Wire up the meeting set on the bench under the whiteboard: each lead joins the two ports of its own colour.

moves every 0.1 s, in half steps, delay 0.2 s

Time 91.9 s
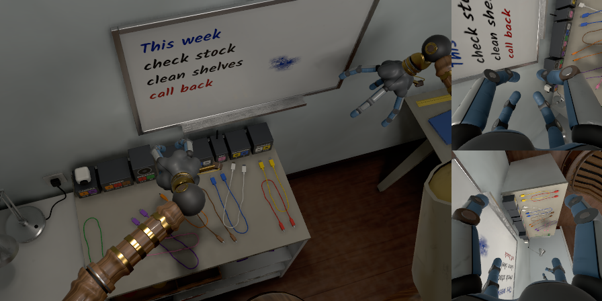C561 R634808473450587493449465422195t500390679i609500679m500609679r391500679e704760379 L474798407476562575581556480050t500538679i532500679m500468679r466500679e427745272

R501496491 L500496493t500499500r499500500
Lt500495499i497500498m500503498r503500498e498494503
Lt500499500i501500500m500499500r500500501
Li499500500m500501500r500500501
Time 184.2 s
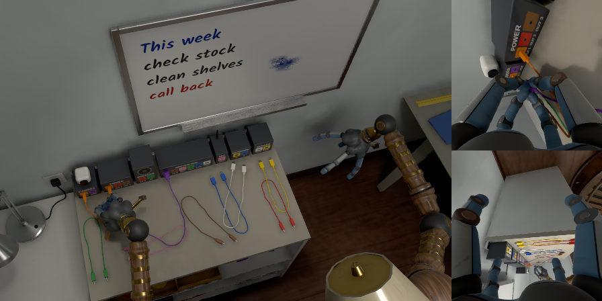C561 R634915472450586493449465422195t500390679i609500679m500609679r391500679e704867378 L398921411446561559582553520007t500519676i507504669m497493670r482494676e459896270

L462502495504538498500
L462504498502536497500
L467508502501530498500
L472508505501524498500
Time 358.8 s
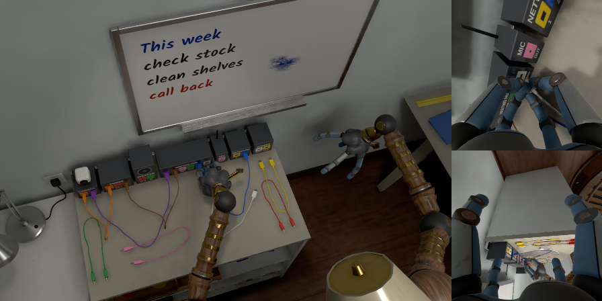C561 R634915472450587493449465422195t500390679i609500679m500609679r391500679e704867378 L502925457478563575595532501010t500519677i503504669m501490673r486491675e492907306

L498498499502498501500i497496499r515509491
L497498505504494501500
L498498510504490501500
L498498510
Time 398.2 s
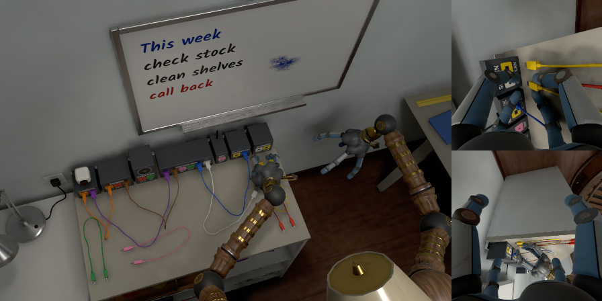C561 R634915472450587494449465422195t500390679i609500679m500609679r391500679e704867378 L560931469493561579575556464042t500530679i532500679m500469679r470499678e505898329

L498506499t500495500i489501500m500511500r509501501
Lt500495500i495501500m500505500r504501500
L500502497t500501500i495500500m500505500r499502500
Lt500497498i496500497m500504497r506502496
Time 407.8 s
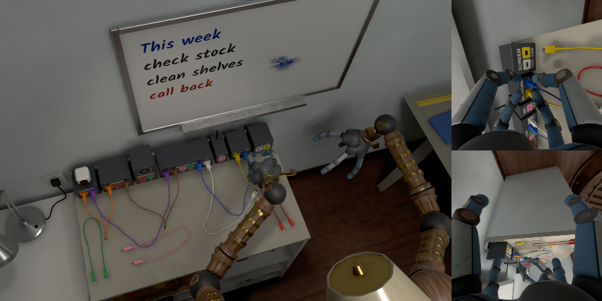C561 R634915472450587493449465422195t500390679i609500679m500609679r391500679e704867378 L559914464488560579577556470040t500530679i530501679m500470679r469500679e503897330

L553522498497506500500
L535526502
L518526505
L508516503
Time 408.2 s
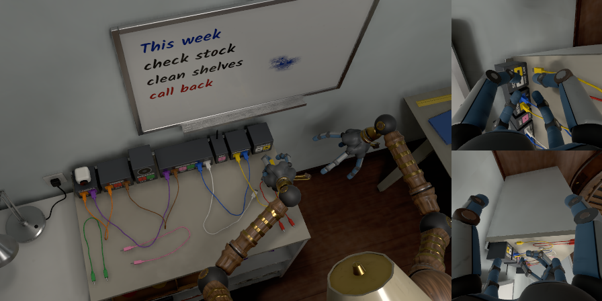C561 R634915472450587493449465422195t500390679i609500679m500609679r391500679e704867378 L571920464489562578576556466041t500530679i530501679m500470679r469500679e509896333

L501506498m500499500
L500500497
hold
hold
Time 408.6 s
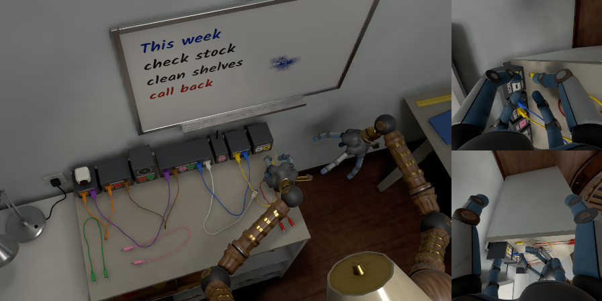C561 R634915472450587493449465422195t500390679i609500679m500609679r391500679e704867378 L572922465490561578576556466041t500530679i530501679m500469679r469500679e510896333

L497512518500502500500
L495526535e503482524
L494530533e504482522
L496528524
L496520512501502498500
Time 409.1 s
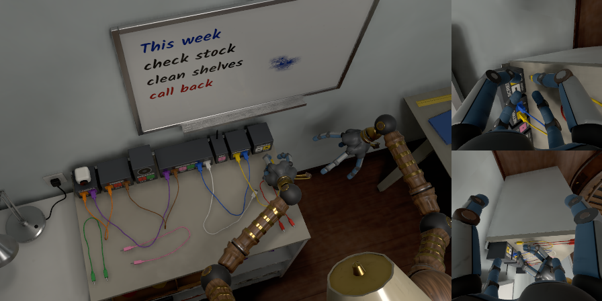C561 R634915472450587493449465422195t500390679i609500679m500609679r391500679e704867378 L572926470490562578575556465041t500530679i530501679m500469679r469500679e511894336

L499514502
L500508497
L498504499t500498501i497499500m500503500r503501500
L498504499t500493501i494499500m500508500r505501500
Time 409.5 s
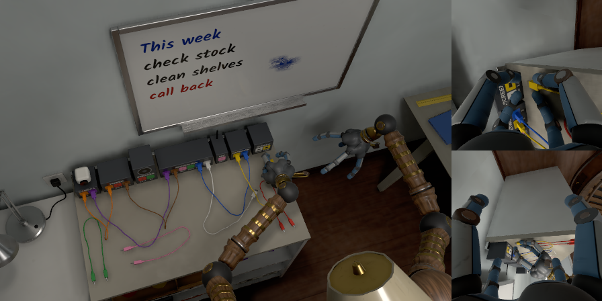C561 R634915472450587493449465422195t500390679i609500679m500609679r391500679e704867378 L571931473491561578575556465041t500530678i530501679m500469679r470499679e512894336

L498504499t500491501m500510500
L498504499t500495500i494500500m500505500r505502500
L500502497t500499499i498500499r501502500
L500502497t500497498i494500497m500505497r506503497
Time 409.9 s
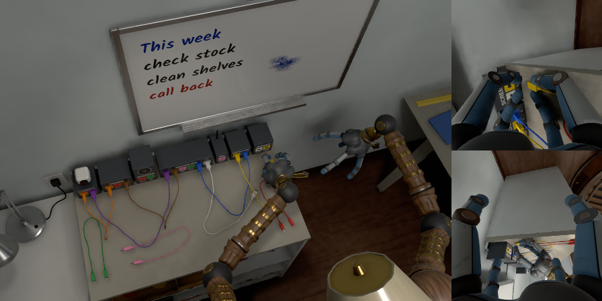C561 R634915472450586493449465422195t500390679i609500679m500609679r391500679e704867378 L571932473491562578575556465025t500522679i524500679m500477679r475497679e512894336

Lt500493496i490500494m500510494r511503494
Lt500491495i487500493m500513493r513504493
hold
Lt500495498i499500500m500501500r506506497
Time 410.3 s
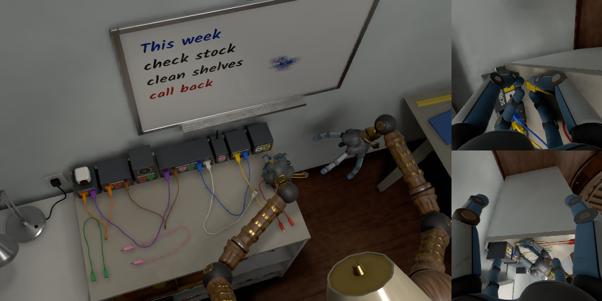C561 R634915472450587493449465422195t500390679i609500679m500609679r391500679e704867378 L571932473491562578575556465018t500521678i517500675m500484675r478496677e512894336

Lt500498499i506500503m501494503r502507499
L500492497m501494503r502508499
L500486497t500497499i504500502
L498478499
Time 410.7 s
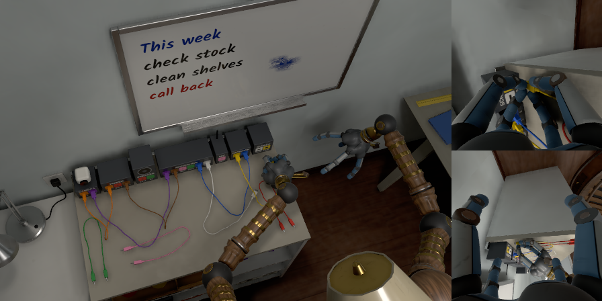C561 R634915472450587493449465422195t500390679i609500679m500609679r391500679e704867378 L571932473491561578575556465016t500521678i515500674m500485674r478496677e512894336

L498472499
L498470499
L498474496
L500482497
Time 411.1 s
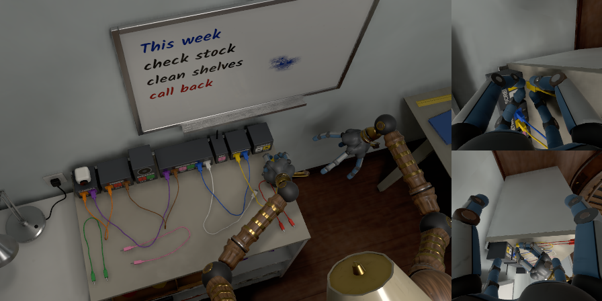C561 R634915472450587493449465422195t500390679i609500679m500609679r391500679e704867378 L571927473491561578575556465019t500522679i518500676m500483676r477498678e511893337

hold
L500496497e498490510
Le499492509
L497498498
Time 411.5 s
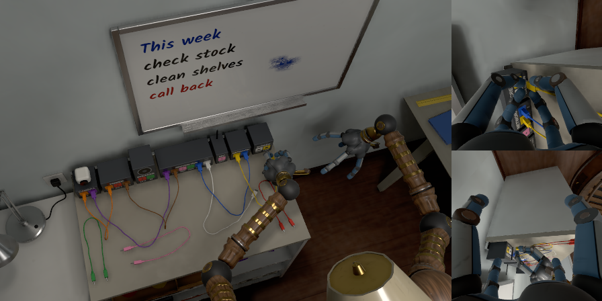C561 R634915472450587493449465422195t500390679i609500679m500609679r391500679e704867378 L572924473491561578575556465019t500522679i518500676m500483676r477498678e511893338

hold
hold
L496496492501498498500i499500500m500501500r506505498
L494494488501494498500t500495498
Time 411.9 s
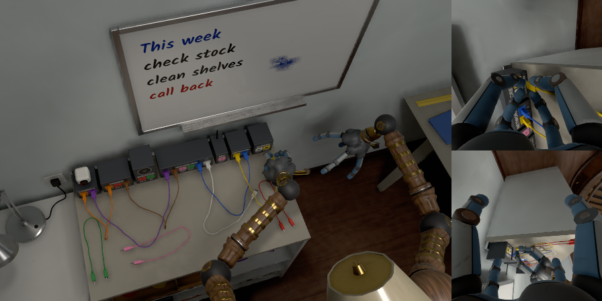C561 R634915472450587493449465422195t500390679i609500679m500609679r391500679e704867378 L571924473491561578575556465019t500522679i518500676m500483676r477498678e511892338

L494494488500494497500
Lr506505497
L498496496501498498500
hold
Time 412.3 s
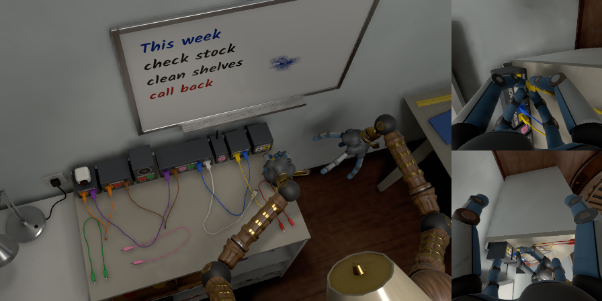C561 R634915472450586493449465422195t500390679i609500679m500609679r391500679e704867378 L570924471490562578577554467018t500521679i517500676m500484676r477497678e511894337

hold
hold
L492496514
L487496530500498503500
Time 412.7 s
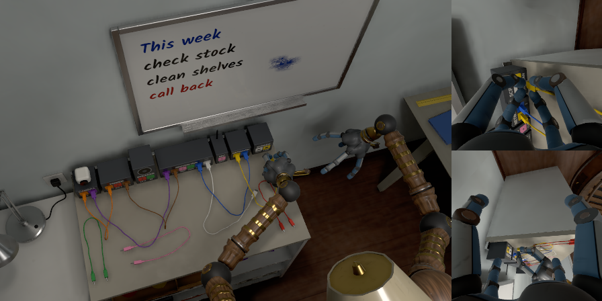C561 R634915472450587493449465422195t500390679i609500679m500609679r391500679e704867378 L570924472490561578578554468018t500521679i517500676m500484676r477497678e511894336

L487496532t500495497i498500499m500501499r507506497
L493498527502498501500
L492496519i500500499r506505497
L494498508500500500500
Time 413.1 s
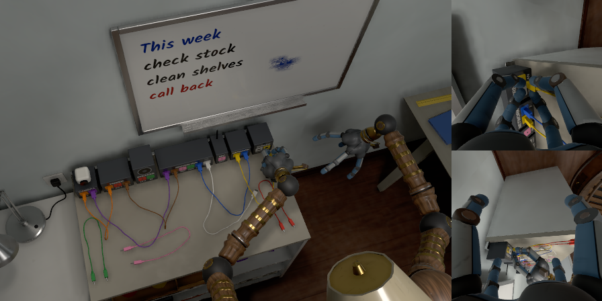C561 R634915472450587493449465422195t500390679i609500679m500609679r391500679e704867378 L568924479487561578577556470017t500521678i515500675m500485675r477498678e513890341

L498496503
Li500500501
L498498499
hold
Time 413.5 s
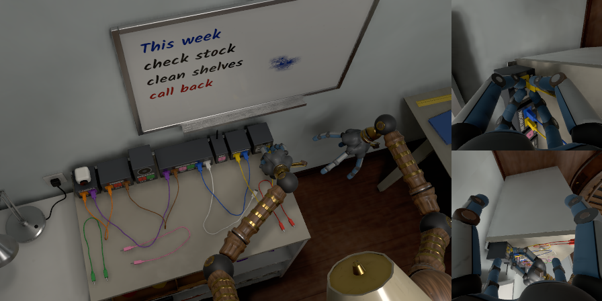C561 R634915472450587493449465422195t500390679i609500679m500609679r391500679e704867378 L567923480487561578577555469017t500521678i516500675m500485675r477497678e513889342

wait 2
L501498498499498502500
L501500498497496500500
L500498500
L498498503
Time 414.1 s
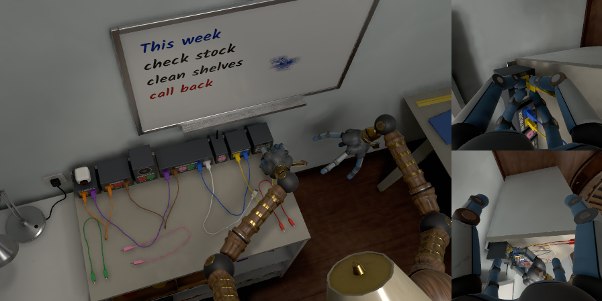C561 R634915472450587493449465422195t500390679i609500679m500609679r391500679e704867378 L568924480486562577578555470017t500521678i516500675m500485675r477497678e514889343

L497498505e501488513
L495498504
L495498504
L497498505t500494497i498500499m500501500r508506496
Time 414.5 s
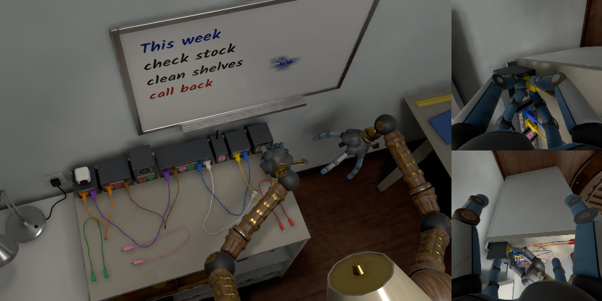C561 R634915472450587493449465422195t500390679i609500679m500609679r391500679e704867378 L567924481486562577578555470017t500521678i516500675m500485675r477497678e514887344

Lt500493497i497500498m500503499r510506495
L496498502t500492496i495500497m500505498r512506494
Lt500491496i495500497m500506497r513506494
Lt500490495i494500497m500506497r515506493
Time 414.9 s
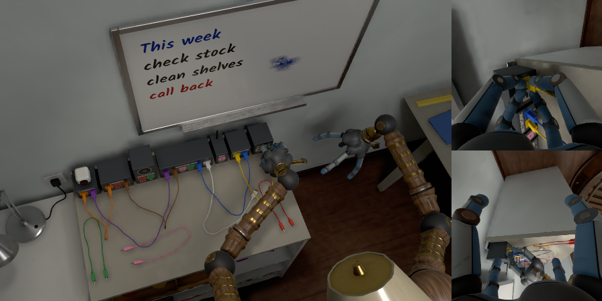C561 R634915472450586493449465422195t500390679i609500679m500609679r391500679e704867378 L567924482486562577578555470013t500521678i513500673m500488674r477498677e514887344

Li495499497m500505497
Lr515507492
Lt500488493i494499495m501506495r518508490
Lt500482489i486499490m502514490r526508484
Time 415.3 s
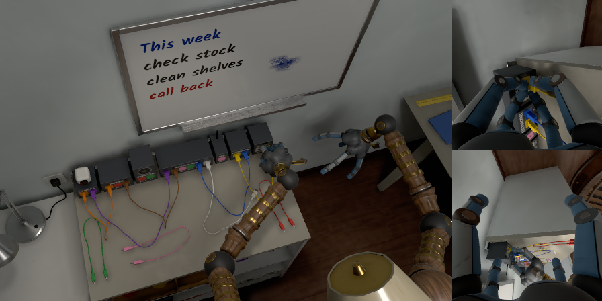C561 R634915472450587493449465422195t500390679i609500679m500609679r391500679e704867378 L567924482486562577578555470010t500520678i510501672m498490672r478497677e514887344

L498498503t500481489i486498490m502514490r527508483
L497498505i487497492m503513492r527510483
L495496507502500501500r527511483
L496496509
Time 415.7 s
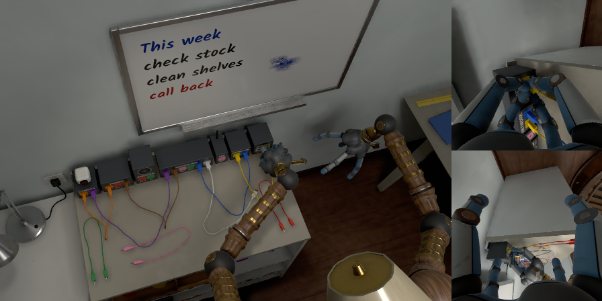C561 R634915472450587493449465422195t500390679i609500679m500609679r391500679e704867378 L567924482486562577578555470004t500518676i506504669m496494669r479494676e514887345

L496498509
L494498508
L494498508
hold
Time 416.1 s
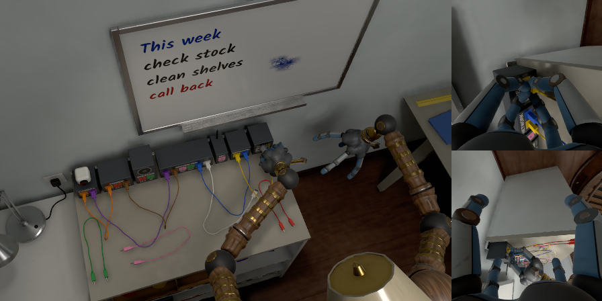C561 R634915472450587493449465422195t500390679i609500679m500609679r391500679e704867378 L567924483485562577578555470003t500518676i506504670m496495669r479494676e514886345

hold
hold
Lr528512483
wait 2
L496498509
L496498512
L496498512
L495500514
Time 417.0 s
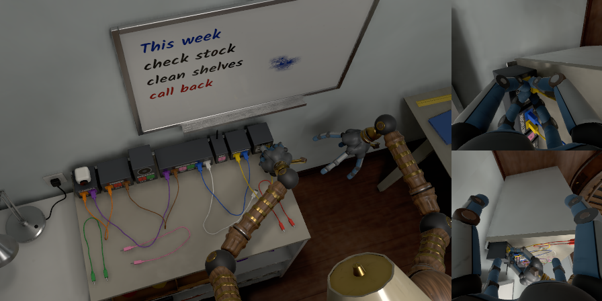C561 R634915472450587493449465422195t500390679i609500679m500609679r391500679e704867378 L567924483485563577578555470003t500518676i506504670m496495669r479495676e514886346

L494500515r527505483
L495500514
L495500511
L492500511
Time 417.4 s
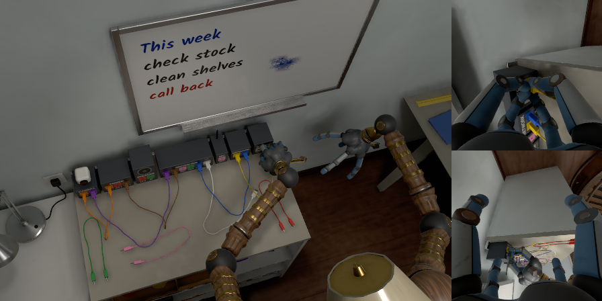C561 R634915472450587493449465422195t500390679i609500679m500609679r391500679e704867378 L567924484485562577578555470003t500518676i506504670m496495669r479493676e515885346

hold
hold
L493500510
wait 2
L495500504t500486492i493496496m504507496r522507488
L498500499t500490495i496497498m503504498r516504492
L497498498t500497498i498499499m501502499r505502498
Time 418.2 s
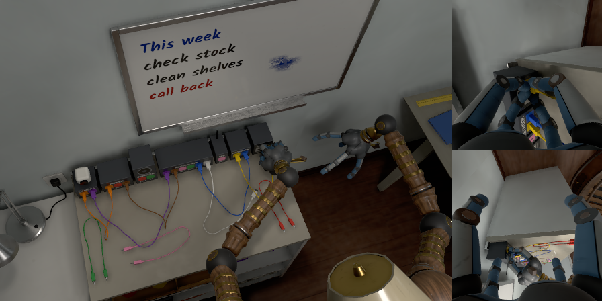C561 R634915472450587493449465422195t500390679i609500679m500609679r391500679e704867378 L567924485485562577578555470003t500518676i506504670m496495669r480493676e515885346

Lt500501500i500500499m500500499r500501500
L497496498t500501500i501500500m500499500r499501500
L498494496t500502500i502500500m500499500r498501500
L499488494t500502499i502500500m500498500r498501499
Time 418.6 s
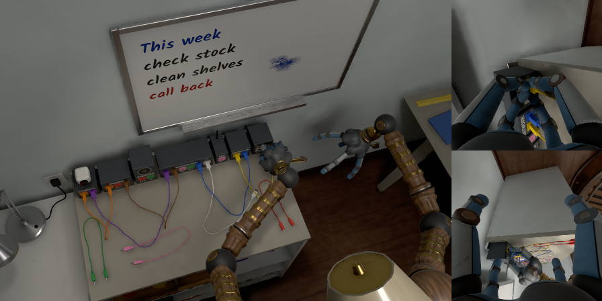C561 R634915472450587493449465422195t500390679i609500679m500609679r391500679e704867378 L567924484485562577578556470006t500519677i507504670m495493670r478492677e515886346

L500480490t500505500i508499502m501492502r495502500
L503472485t500507501i513497505m503486505r493504501
L504468481500502500500t500505501i512497506m503487506r497505502e489496502
L505468472500514500500t500502501i510497505m503490505e472502491
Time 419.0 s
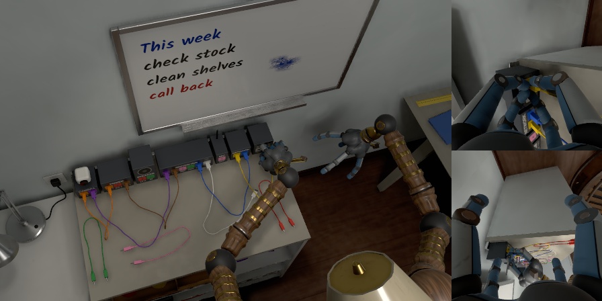C561 R634915472450587493449465422195t500390679i609500679m500609679r391500679e704867378 L567921483485562577578556470019t500525677i515503672m496486672r473494677e514886345

L505470465500526500500t500500501i507498504m502493504r501503501e460512477
L505476462500532500500e453516472
L504484463500536500500i503500502m501496502e450514470
L503490468500538500500i502500501e451508473
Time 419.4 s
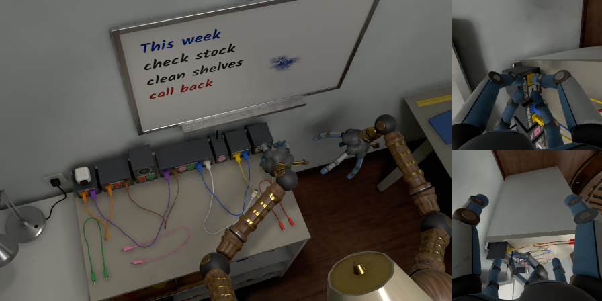C561 R634915472450586493449465422195t500390679i609500679m500609679r391500679e704867378 L569914476498562579571556458032t500527679i525500678m499475678r472499678e505889340

L503492468500538500500e451502476
L503494468498538499500r500501500e451496480
L503494468498538499500e450490484
L503494468500538500500e450484487
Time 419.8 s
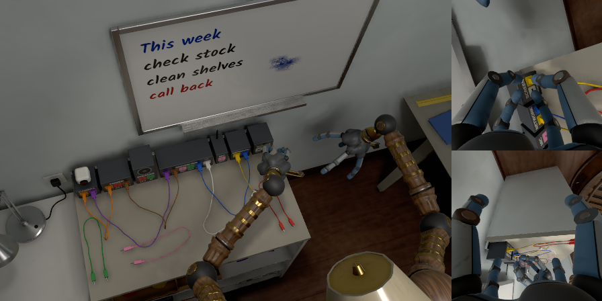C561 R634915472450586493449465422195t500390679i609500679m500609679r391500679e704867378 L571913469520562576556556439034t500527679i527500679m500473679r473499678e494890334

L502494470500538500500e450478492
L502496470498538499500e451474497
L502498470498538499500e454470502
L502496470498538499500e457466506
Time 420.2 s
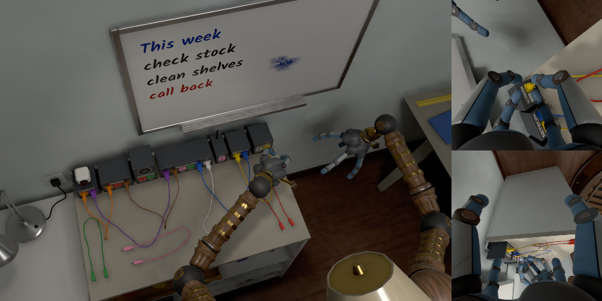C561 R634915472450586493449465422195t500390679i609500679m500609679r391500679e704867378 L572912463538562569540556428034t500527679i527500679m500473679r472500678e483887331

L503496471498538499500
L502498472498538499500
L502498472498540499500
L502496472498540499500
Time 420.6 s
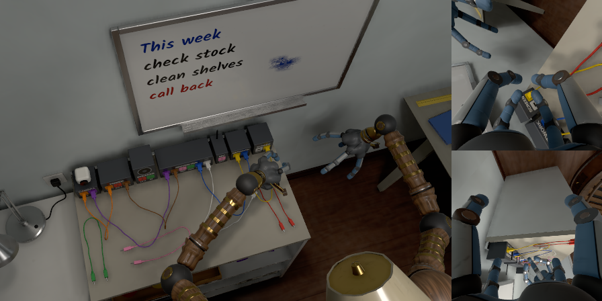C561 R634915472450586493449465422195t500390679i609500679m500609679r391500679e704867378 L574912455558562553515556418034t500527679i527500679m500473679r472500678e475881332

L502498472500538500500
L503498471501538498500
L505498472500538497500
L505500472498538499500e511478530
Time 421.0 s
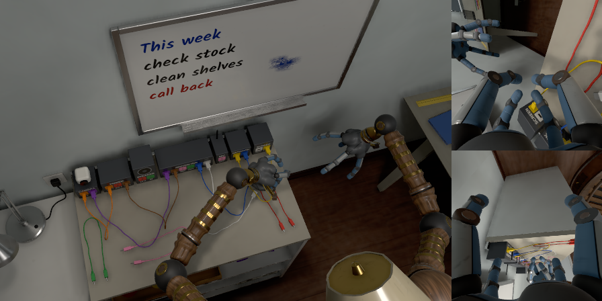C561 R634915472450587493449465422195t500390679i609500679m500609679r391500679e704867378 L575912448571562534491556418034t500527679i527500679m500473679r472500678e473876334

L505500472499536502500
L504500473500536500500
L505502472500538500500
L505502472500538500500
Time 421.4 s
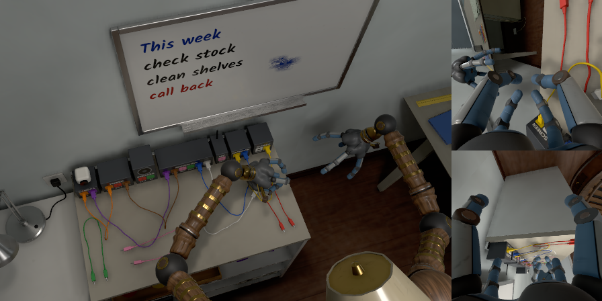C561 R634915472450587493449465422195t500390679i609500679m500609679r391500679e704867378 L576912443577562516471556422034t500527679i527500679m500473679r472500678e475873339

L505500472499536502500
L507502473499536502500
L508504471500538500500e536470542
L506502470500538500500
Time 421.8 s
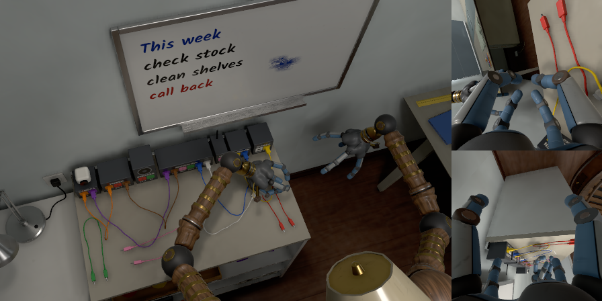C561 R634915472450587493449465422195t500390679i609500679m500609679r391500679e704867378 L578913435578562490448556436034t500527679i527500679m500473679r472500678e481869346

L505502472499536502500
L508506471499536502500
L508506471500536500500
L508506471500536500500
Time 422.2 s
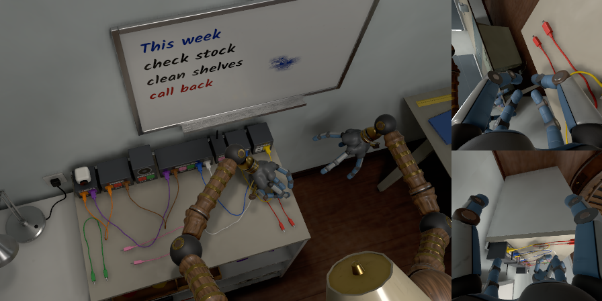C561 R634915472450587493449465422195t500390679i609500679m500609679r391500679e704867378 L579914429573562471433556450034t500527679i527500679m500473679r472500678e489863354

L509506470500536500500
L510508468499538502500
L507512469499538502500e568470535
L510514468502536501500e565474533
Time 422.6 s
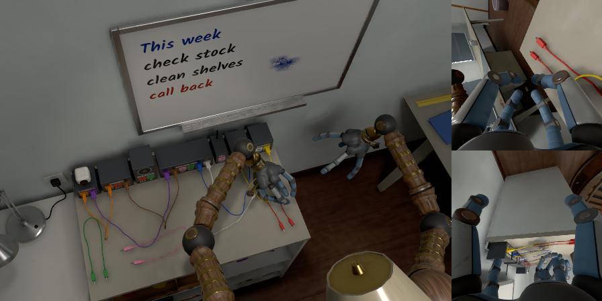C561 R634915472450587493449465422195t500390679i609500679m500609679r391500679e704867378 L581916422560561449421556474034t500527679i527500679m500473679r472500678e500859361

L511518466502536501500
L509522470500530500500
L508524474499522502500
L505518482500512503500
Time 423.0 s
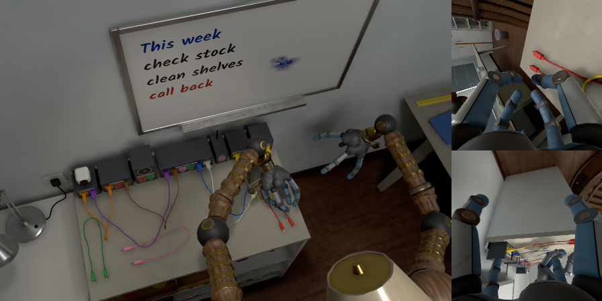C561 R634915472450587493449465422195t500390679i609500679m500609679r391500679e704867378 L583920415547562436417556494034t500527679i527500679m500473679r472500678e511856365

L502506490502506501500
L499500494
hold
hold
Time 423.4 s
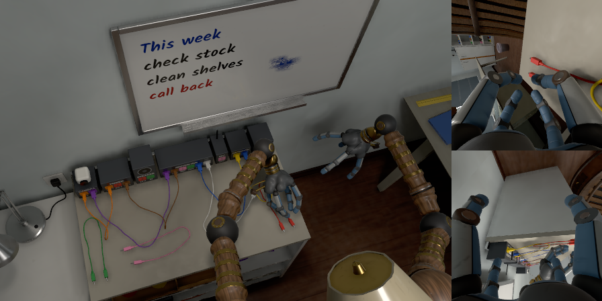C561 R634915472450587493449465422195t500390679i609500679m500609679r391500679e704867378 L584923413541562433417556501034t500527679i527500679m500473679r472500678e515856366

L509510480500498500500
L518524464500496500500
L515528464
L511526474500496497500
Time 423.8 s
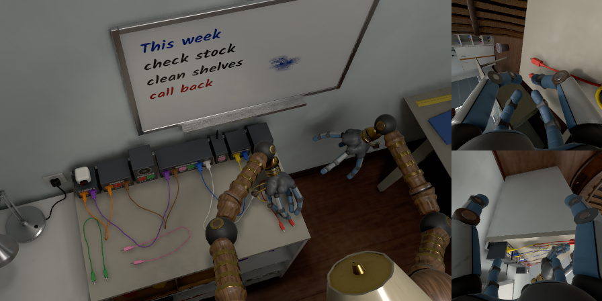C561 R634915472450586493449465422195t500390679i609500679m500609679r391500679e704867378 L586926409541562433417555500034t500527679i527500679m500473679r472500678e512860364

L507522483
L501518491500500500500
L500508497
L500504497t500498500i497500500m500502500r501501501
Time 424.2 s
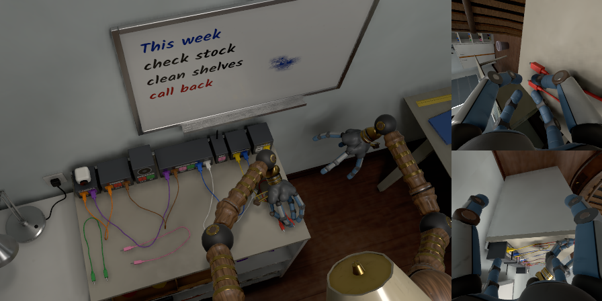C561 R634915472450587493449465422195t500390679i609500679m500609679r391500679e704867378 L588931406543561434417556498033t500526678i527500679m500473679r474499678e511864361

Lt500496500i495500500m500505500r506501501
L499504494r505501501e508494506
L499504494t500496501i495500500m500505500
L498502496t500497501i495500500m500505500
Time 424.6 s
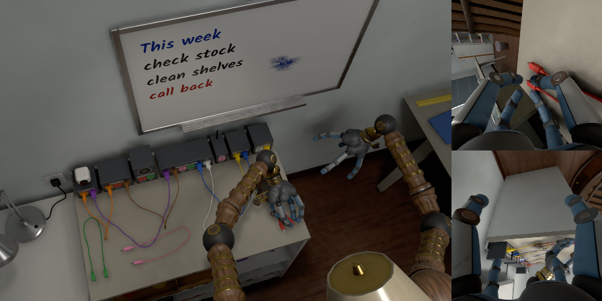C561 R634915472450587493449465422195t500390679i609500679m500609679r391500679e704867378 L588932405543562434417556499026t500522678i523500679m500476679r479499679e511863361

L500502497t500501501i499500500m500501500
L500502497t500499498i495500497m500505497r507502497
Lt500496496i490500494m500510494r512502494
L498500496t500493495i487500492m500512492r514502492
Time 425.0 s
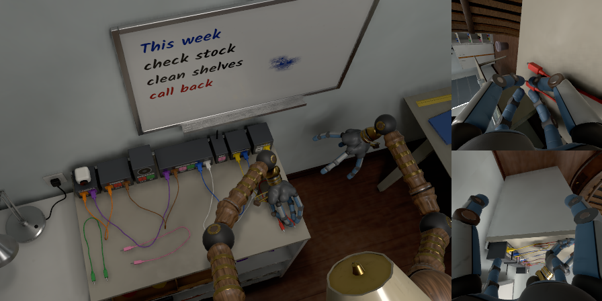C561 R634915472450587493449465422195t500390679i609500679m500609679r391500679e704867378 L588932406543561434417556498019t500519678i519500678m500480678r480498679e512863362

L498494496t500493497m500510495r513503493
L498486496t500496499i499500500m500501500r507504497
L497478498t500499500i504499503m501496503r503505499
L497472498
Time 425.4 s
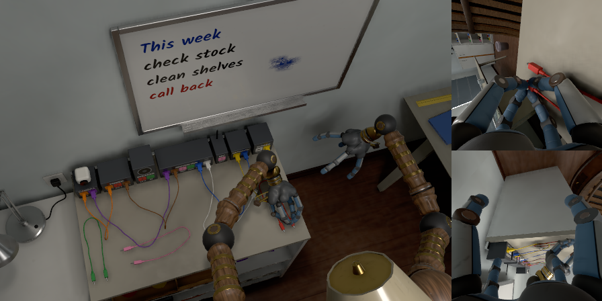C561 R634915472450586493449465422195t500390679i609500679m500609679r391500679e704867378 L588931405542561434417556499010t500518677i510502673m499489673r484496677e511863362

L500470497
L500474497
L500484497
L500492497
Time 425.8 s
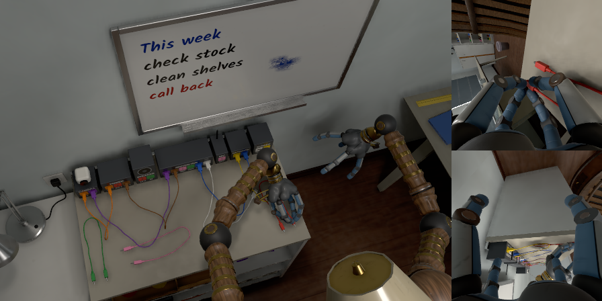C561 R634915472450587493449465422195t500390679i609500679m500609679r391500679e704867378 L588925406542562434417556499015t500520678i514500676m500485676r483497677e509862362

hold
hold
hold
L493474503500492500500t500494497i497500498m500504498r507503496
L486450512500486500500t500492496i493500496m500507496r511503494e471486497
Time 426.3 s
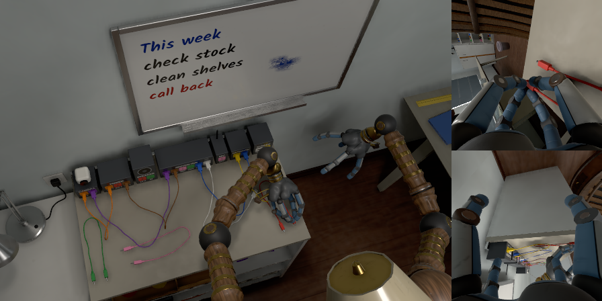C561 R634915472450587493449465422195t500390679i609500679m500609679r391500679e704867378 L588925406542561434417556498015t500520678i514500676m500485676r483497677e509862362

L478438521500480500500t500491495i492500495m500509495r513503493e461480500
L474432526500476500500t500493496i495499497m500505497r511504494e458480497
L469424537501472498500t500493496i495499497m500505497r512505493e458480497
L463420545500470497500t500494497i497498498m500503498r510505494e459476496
